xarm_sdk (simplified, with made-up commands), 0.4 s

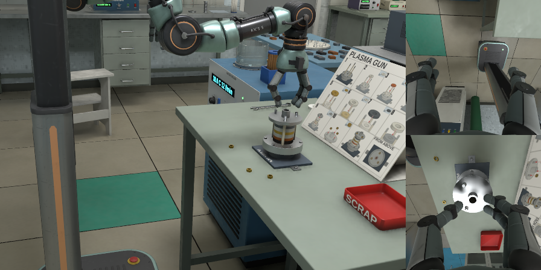R 512 -294 168, 0 0 -100, 100 2 0, 37, tips 0 -28 145, 12 26 146, -12 26 147. L 276 291 224, 0 0 -100, 0 -100 0, 126, tips 0 75 145, 12 -74 147, -12 -74 147. Base. Camera -104 -1403 554, 30 88 -37, 95 -30 4
right.set_servo_cartesian([511.6, -294.2, 167.8, 180.0, -0.1, 91.1])
right.set_gripper_position(250)
right.move_thumb(0.0, -27.8, 145.1)
right.move_index(11.5, 26.4, 146.4)
right.move_middle(-11.5, 26.4, 146.9)
left.set_servo_cartesian([275.6, 290.7, 224.4, 179.9, 0.3, -0.1])
left.set_gripper_position(850)
left.move_thumb(0.0, 75.1, 145.5)
left.move_index(11.5, -74.1, 146.5)
left.move_middle(-11.5, -74.1, 146.5)
base.move(0.0, 0.0, 0.0)

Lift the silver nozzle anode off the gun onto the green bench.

right.set_servo_cartesian([511.0, -294.0, 146.2, 180.0, -0.1, 91.1])
right.set_gripper_position(249)
right.move_thumb(0.0, -27.8, 145.2)
right.move_index(11.5, 26.1, 146.2)
right.move_middle(-11.5, 26.7, 146.3)
left.set_servo_cartesian([275.4, 290.7, 224.5, 179.9, 0.3, -0.1])
base.move(0.1, 0.0, 0.0)
